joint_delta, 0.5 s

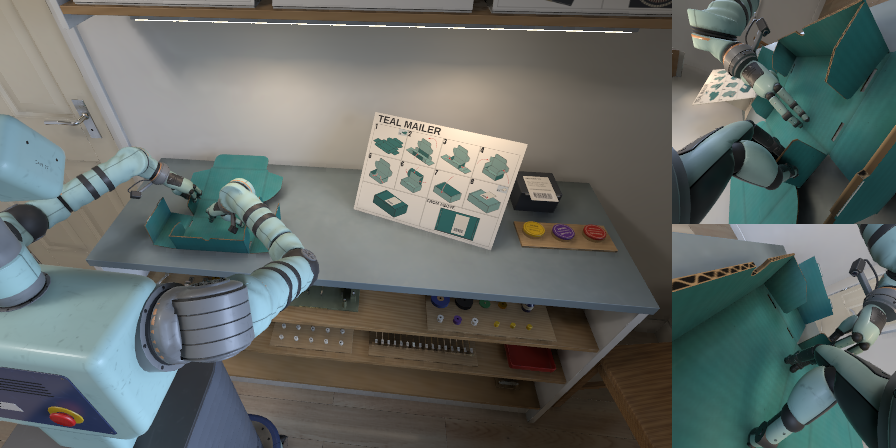R joints 53 23 -44 79 72 -66 -21, 560 -8 12, 34 -6 -94, 17 99 0, 81, tips 13 -9 102, 20 92 103, 3 90 105. L joints 58 35 -42 69 101 -70 -48, 606 109 52, 35 0 -94, -1 100 0, 0, tips 13 -34 104, 17 -43 105, 3 -43 104. Torso joints 279. Base. Camera -208 -455 820, 70 10 -71, 13 -99 -1

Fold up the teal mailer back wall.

R496494498481499512482500t503503501i500501498m500499500 L468540487602503487583501t506462474i498526484m502514493 B500500500
